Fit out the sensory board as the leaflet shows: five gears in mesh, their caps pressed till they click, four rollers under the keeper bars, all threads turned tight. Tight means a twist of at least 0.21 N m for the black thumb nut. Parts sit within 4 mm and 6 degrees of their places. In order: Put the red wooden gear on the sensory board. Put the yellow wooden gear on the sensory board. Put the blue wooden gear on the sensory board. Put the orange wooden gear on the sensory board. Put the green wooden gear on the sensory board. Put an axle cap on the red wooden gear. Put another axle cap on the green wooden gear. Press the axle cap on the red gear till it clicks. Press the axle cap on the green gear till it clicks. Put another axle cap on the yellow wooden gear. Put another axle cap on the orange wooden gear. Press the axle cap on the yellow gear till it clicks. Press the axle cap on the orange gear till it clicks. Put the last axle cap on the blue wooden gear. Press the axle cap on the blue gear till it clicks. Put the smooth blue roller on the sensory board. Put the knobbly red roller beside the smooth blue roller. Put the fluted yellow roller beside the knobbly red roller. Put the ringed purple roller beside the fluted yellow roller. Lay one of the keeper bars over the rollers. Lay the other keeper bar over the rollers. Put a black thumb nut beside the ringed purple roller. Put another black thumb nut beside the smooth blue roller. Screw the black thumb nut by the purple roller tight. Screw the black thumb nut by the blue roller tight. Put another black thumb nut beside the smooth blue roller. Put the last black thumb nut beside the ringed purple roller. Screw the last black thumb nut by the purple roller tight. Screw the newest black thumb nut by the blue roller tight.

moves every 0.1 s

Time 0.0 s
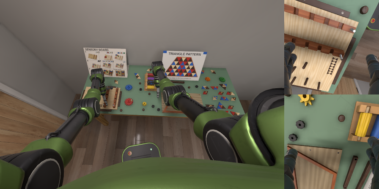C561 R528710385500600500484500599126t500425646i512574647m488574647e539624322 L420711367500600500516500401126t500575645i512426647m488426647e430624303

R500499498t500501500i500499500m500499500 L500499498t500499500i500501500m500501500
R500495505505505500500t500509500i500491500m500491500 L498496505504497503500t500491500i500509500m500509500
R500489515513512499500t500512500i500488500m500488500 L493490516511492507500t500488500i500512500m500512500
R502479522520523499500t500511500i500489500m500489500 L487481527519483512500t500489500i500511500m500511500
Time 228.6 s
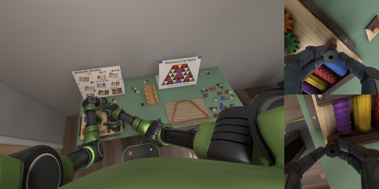C561 R448729303500600500496500600021t500480645i512519646m488518646e517643278 L418729347500600500568500574020t500519645i512483646m488482646e435650256

R501507499 L501506499
L501505499
hold
Rt500510497i500489497 L501500499
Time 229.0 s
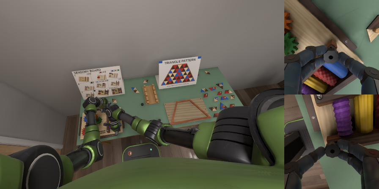C561 R448730303500600500496500600021t500480645i512519646m488518646e515642278 L418731347500600500568500573020t500519645i512483646m488482646e434649256

Rt500512496i500488496m500493498
Rt500513495i500487495m500491497
Rt500514495i500486495
R501500499500514500500 L501500499500514500500
R501500499500538500500 L501500499500537500500
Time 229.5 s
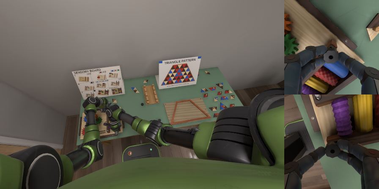C561 R448730303500600500503500600020t500481644i512518646m488518646e516642278 L418731347500600500573500568020t500519645i512483646m488482646e434649257

R500500500500560500500 L501500498500560500500
R500500500499572500500 L501499498500572500500
R500500500499576501500 L501499498499576500500
R501500500500577501500 L501500498499577500500t500489496i500509496m500506498
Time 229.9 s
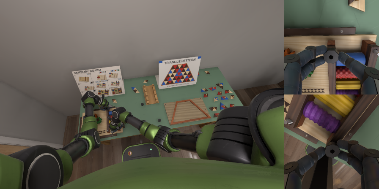C561 R447730303501600500575499567020t500481644i512518646m488517646e527647272 L418731347499600501600501494020t500519645i512483646m488482646e429646269

R501499500500574501500 L501499498499573500500
R501499500500567501500 L500499498499567499500
R501499500500560501500t500513496i500489496m500493498 L500499498498560500500t500488496i500511496m500508498
R501495499501531502500t500506498i500495498m500497499 L500499499498557500500
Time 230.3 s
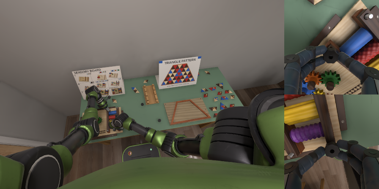C561 R447730303501600499600499496021t500480645i512518646m488517646e537650264 L418731347500600501567501426019t500519645i512483645m488482646e428640282

R501490499501494502500t500499500i500501500m500501500 L500499499499556501500
R501486499501462501500t500498500i500502500m500502500 L500498499499549501500t500491497i500509497m500506498
R501487499501442500500i500502500 L501491499500513501500t500497499i500503499m500502499
R500492498500431500500m500502500 L501485499500471500500t500501500i500499500m500499500
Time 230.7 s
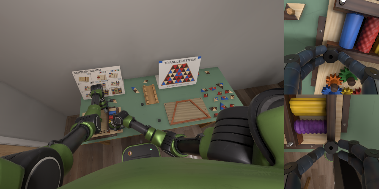C561 R448727303501600501593499536024t500478645i512520646m488519646e536650265 L417730346500600500532500405021t500519645i512482646m488481646e430638286

R500497498499426500500t500499500i500502500m500503500 L501485499500439500500t500502500i500498500m500498500
R499499498499424501500i500502500 L500489499500427500500
R500506498499423500500m500503501 L501496498500424499500t500502500i500498500m500498500
R501512498499431500500t500503501i500497501m500497501 L502499499501423499500t500502500i500497500m500498500
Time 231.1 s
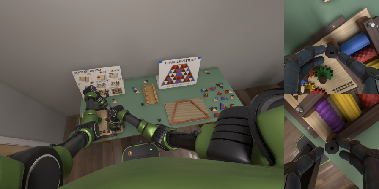C561 R448728303499600501531499595027t500477645i512522646m488522646e525646273 L418727347499600500591501458024t500521645i512481646m488479646e429642278

R501512498499472499500 L502501500501422499500t500502501i500497501
R502507498499521499500t500499500i500500501m500499500 L502504500501422499500
R502502499499558500500t500505498i500497499m500497499 L502508500501422499500t500501501m500499501
R502500499499573500500t500510496i500493497m500492497 L503510499501431499500t500496500i500503500m500503500
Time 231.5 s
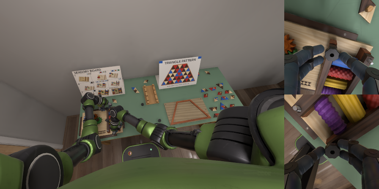C561 R448731303500600501549499587023t500480645i512519647m488520647e524646274 L418729347499600499589501545028t500523646i512478647m488478646e432647264

R502499499499576501500t500513495i500491496m500489496 L503508499502472499500i500505500m500504500
R501499500500576501500t500512495i500491496 L502505499502519500500t500497499i500502500m500502500
R500499500500570501500t500514495i500490497m500491497 L501502499501550500500t500491496i500505498m500505498
R500498500500562501500 L501501500500557500500t500486494i500510496m500508497
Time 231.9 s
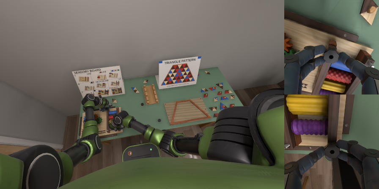C561 R447731304501600500598499521019t500481644i512517646m488517646e535650267 L418731347499600500595501531021t500520645i512481646m488482646e432648264

R500497499500548501500t500510497i500493498m500494498 L501499499500556499500t500487495
R501492499501515501500t500503499i500498499m500498499 L501498498500555500500t500486495i500510497m500509497
R501486498501481501500t500499500i500501500m500501500 L501498498500556500500t500485494i500511496m500510496
R501484498501453501500t500498500i500502500m500502500 L501498499499559500500t500484494m500511496
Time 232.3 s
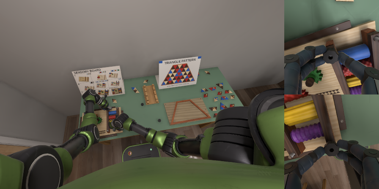C561 R448729303501600500600499508023t500479645i512518646m488518646e538650263 L418731346500600501594501467019t500518644i512482646m488482645e428643274

R500488499500437501500 L500498499499566500500t500484494i500513496m500512496
R500495499500428501500i500502500m500502500 L500498499499571500500
R500498499499424501500t500499500i500503500m500503500 L500498499499575500500
R500502498499423500500t500498500 L500494499499554500500t500491497i500507498m500506498
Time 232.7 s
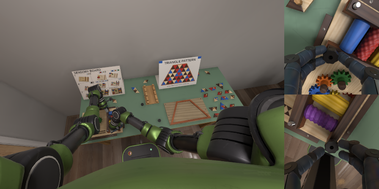C561 R448727303500600501562499578025t500478645i512521646m488520646e530648269 L418731346501600501541500409019t500518644i512482646m488483645e429638285

R500509498499423500500t500498501m500503501 L501487499499508501500t500499500i500501500m500501500
R501513498499445499500m500501501 L501484499500462501500t500501500i500499500m500499500
R501509497499492499500t500506499i500496499m500496499 L501485499500434501500t500501499i500498499m500498499
R501504497499538499500t500502500i500498500m500498500 L501492499500425500500t500500499
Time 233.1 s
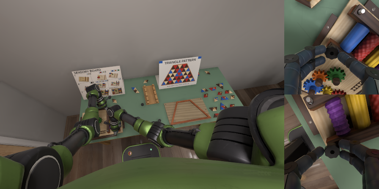C561 R448731302500600501520499598025t500479645i512520646m488521646e519644276 L418727346499600500571501429022t500520644i512481646m488481645e430640281

R501501499499566500500t500504500i500496500m500496500 L503497499500423499500t500502500i500498500m500498500
R502500500499575501500t500506498i500497499m500495499 L503500499500423499500t500503501i500498501m500498501
R502499500500577501500t500515494i500489497m500487496 L503502499501423499500i500498501m500498501
R501499499500574501500t500520491i500486495m500483494 L502505499501426499500t500502501i500498501m500498501
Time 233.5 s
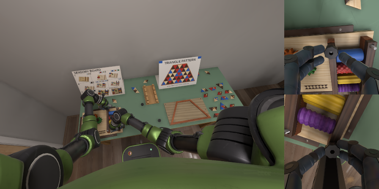C561 R447731303501600500587499550020t500481645i512517645m488518646e531648269 L418727347499600499599501511026t500522645i512479646m488479646e429645270

R500499499500566501500t500518492i500489496m500487495 L501508499501433499500
R501498499500559501500t500517493i500489496 L501509500501440500500t500501501
R501495499501536501500t500509497i500494498m500494498 L501508500501464500500t500496500i500504500m500504500
R501490499501501501500t500499500i500499500m500500501 L502505499502499500500
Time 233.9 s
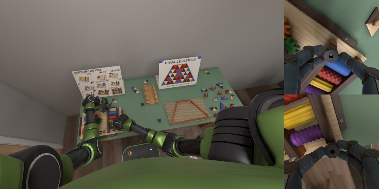C561 R448731303501600499600499493020t500481645i512517646m488518646e538650264 L418730347500600499576500565025t500522645i512479647m488480646e434649259

R501485498501468501500t500498500i500501500m500502500 L502502499502532500500t500498500i500501500m500501500
R500485499500445501500t500498500i500502500m500503500 L501501498501555501500t500496499i500502499m500501500
R500490499500432501500i500502500 L501500499500567501500t500490496i500508497m500506498
R500496499499426501500i500503500m500502500 L500500499499574500500t500485493i500513495m500511496
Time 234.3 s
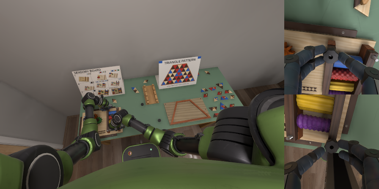C561 R447727303500600501586499552024t500479645i512519646m488521646e535650267 L418731347499600501600501509021t500519645i512481646m488481646e430647267

R500499499499424501500t500498500m500502500 L500499499499576500500t500486494i500511496
R500505499499423500500i500503500 L500498499499577499500t500485495i500511497m500511497
R501512499499426499500t500501501i500499501m500498500 L500498499499577500500t500484494i500512497m500512496
R501512498499463499500t500503501i500497501m500496501 L500498499499577500500t500483493i500512496m500512496
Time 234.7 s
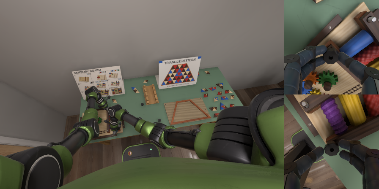C561 R447729303499600501516499599026t500478645i512521646m488521646e521645275 L418731346500600501570501428019t500519644i512483646m488483646e428640281

R501508498499512499500 L500497499499574500500t500485495i500510497m500510497
R501503499500553500500t500502499i500499499m500499499 L501492499499537500500t500494498i500504499m500504499
R502501499500571500500t500507497i500496498m500494497 L502485500499488501500t500501500i500499500m500499500
R502499499500576500500t500512495i500493497m500491496 L502484500499447501500t500502500i500498500m500498500
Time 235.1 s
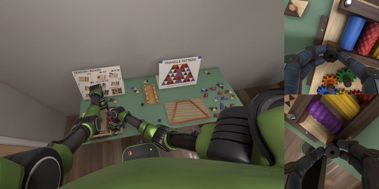C561 R447731303501600500564499577022t500479645i512518646m488519646e526647272 L418729346500600500544500410022t500520645i512482646m488481646e430638285

R501499499500576501500t500514494i500491497m500490496 L501487500500430501500
R501499499500571501500t500517493i500489496m500489496 L501495498500431500500
R501498499500563502500i500488496m500489496 L501498498500437499500t500502500i500497500m500498500
R501497499500553502500t500514495i500490497m500490497 L502499499500443499500m500497500
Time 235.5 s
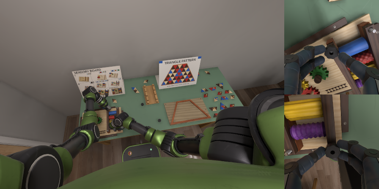C561 R448731303501600499600499507020t500481644i512518646m488518645e537650265 L418727347499600500595500467025t500522645i512480646m488480646e429643276

R501493499500522501500t500505498i500496499m500496499 L502501499501445499500t500502501
R500487498501487501500t500499500i500501500m500501500 L502503499501445500500m500498501
R500484498501457501500t500498500i500502500m500502500 L501505499501442500500t500501501
R500487498501439501500 L501508499501436500500i500499500
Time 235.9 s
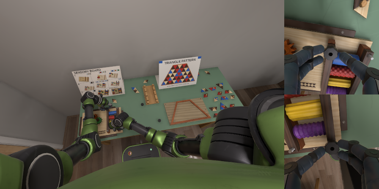C561 R447727303500600500598500521023t500479644i512519646m488519646e538650264 L418728347500600499595501532029t500523646i512478646m488477647e431647265

R500494499500429501500i500501500 L501511499501444500500t500495500i500504500m500505500
R500498499500424500500t500499500i500502500m500502500 L501509499501485500500t500495500
R500501500499423500500t500498501m500502501 L500505500501530500500
R501508499499423499500i500502501m500502501 L500502500501563500500t500496498i500502499m500503499
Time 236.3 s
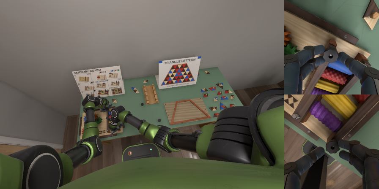C561 R447727303499600501547499588027t500478645i512521646m488521646e527647272 L418731347500600500590500543023t500520646i512479647m488481647e432648262

R501513499499438499500t500503501i500497501m500497501 L500500499500574500500t500490495i500508497m500506497
R501511499499482499500 L501499499500577500500t500488495i500509497m500509497
R501506499499529499500t500504499i500497499m500496499 L501498498499578500500m500508497
R502502499499562500500t500510496i500493497m500492497 L501497499499578500500t500486494i500508497m500509497
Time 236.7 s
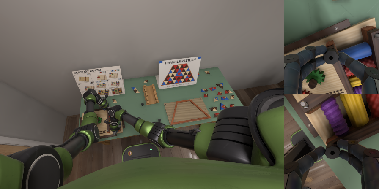C561 R447731303500600501533499594023t500480645i512518646m488520647e521644276 L418731346500600501591501458020t500519644i512482645m488483646e429643275

R502500499499574500500t500514494i500491496m500488496 L501497499499578500500t500490496i500505498m500506498
R502499499500577501500t500512495 L501497499499577500500t500498500i500501500m500501500
R502499499500575501500t500507498i500496499m500493498 L501497499499570500500t500502500i500499500m500499500
R501499498500568501500t500501500i500499500m500499500 L501497499499548500500t500502500i500498500m500498500
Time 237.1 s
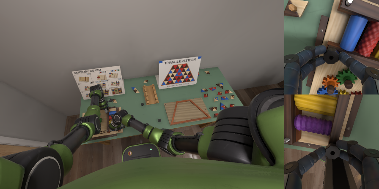C561 R447731303501600500594499535020t500481644i512517645m488520647e533649267 L418731346501600501528501404022t500521645i512481646m488482646e430638286

R501499498500561501500t500498500i500502500m500501500
R501499497500549501500t500497500i500503500m500503500 L501498498499508501500
R500499498501532502500
hold
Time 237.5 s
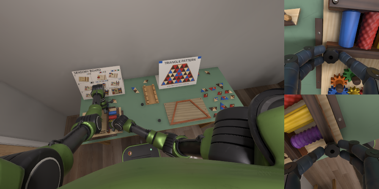C561 R447731303500600500599500483026t500478645i512520646m488522647e538650263 L418731346500600500515500401025t500522644i512480645m488480646e431637287

hold
hold
hold
R502494498500481499500 L501493499500482500500
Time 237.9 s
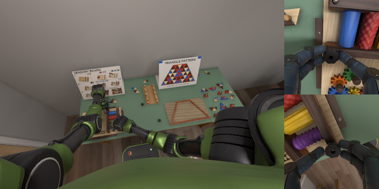C561 R447731303499600500598501482027t500478645i512521646m488523647e539650262 L418731346500600500516500401025t500522644i512480645m488480646e431637287

R502488498500463499500 L501487499500464500500m500501499
R501485498500446499500 L501485499500447500500
R500489499500436500500 L500489499501436500500
R500494499499428500500i500501500 L501494499501429500500t500501500i500499500m500499500
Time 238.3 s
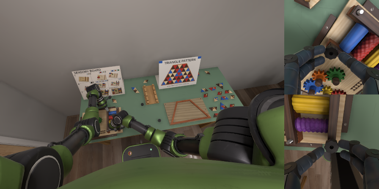C561 R448727303501600501591499542027t500478645i512520646m488523647e536650265 L418727346499600500570501428024t500522644i512480645m488481645e429640282

R500498499499424500500t500499501i500501501 L501498499500425499500t500501501i500498501m500497501
R500501499499423500500i500502501 L501500499500424499500t500502501
R501509499499423500500 L501502499501423499500i500498501
R501513499498442500500t500504500i500496500m500495500 L501505499501423499500
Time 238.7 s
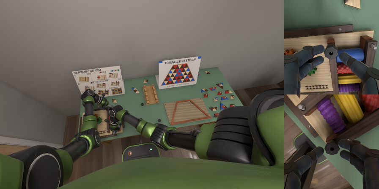C561 R448729303499600502524499597029t500477646i512522646m488523647e524646274 L418727346499600499600501509028t500523645i512478646m488478646e430645270

R502510498498487499500t500505498i500496499m500496499 L501510499501423500500
R501505499499534499500t500502500i500499500m500498500 L501511500501442500500t500495500i500504500m500504500
R502501499500564499500t500503499i500498499m500497499 L502508499502488500500
R502500499500574500500t500509498i500494499m500492498 L502503499502534501500i500504500
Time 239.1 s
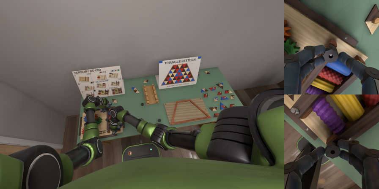C561 R448731303501600501554499584023t500479645i512520646m488520646e524646274 L418731347500600500583500556023t500521646i512480647m488481646e434649260

R502500500500577501500t500515494i500489496m500488496 L501501499501564501500t500497499i500502499m500501500
R500500501500575501500t500518492i500486495m500487495 L500500500500571500500t500491496i500508497m500505498
R500499500501569501500t500518493m500488496 L500500500499568499500t500487494i500512495m500508497
R501499500501562501500t500517494m500490497 L501499499499562499500t500488495i500510496
